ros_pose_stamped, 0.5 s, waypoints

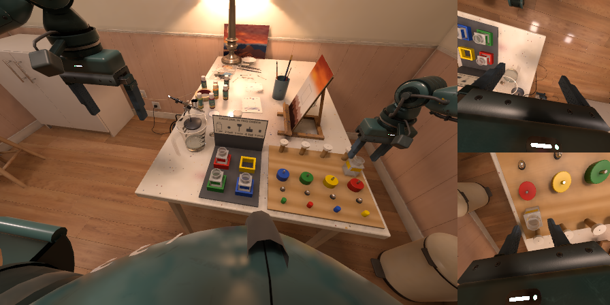R 515 -343 97, 0 0 -100, 1 100 0, 55. L 390 314 270, 0 0 -100, 0 100 0, 110. Base. Camera 107 13 492, 66 11 -74, 16 -99 0
right_pose: {position: {x: 0.5148, y: -0.3426, z: 0.0972}, orientation: {x: 0.007, y: 1.000, z: 0.000, w: 0.000}}
right_gripper: {position: 0.0550}
left_pose: {position: {x: 0.3897, y: 0.3140, z: 0.2704}, orientation: {x: 0.000, y: -1.000, z: 0.000, w: 0.000}}
left_gripper: {position: 0.1100}
base: {forward: 0.0000, left: 0.0000, turn_left: 0.000}

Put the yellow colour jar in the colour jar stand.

right_pose: {position: {x: 0.5160, y: -0.3438, z: 0.0511}, orientation: {x: 0.010, y: 1.000, z: -0.003, w: 0.000}}
right_gripper: {position: 0.0492}
base: {forward: 0.0000, left: -0.0001, turn_left: 0.000}
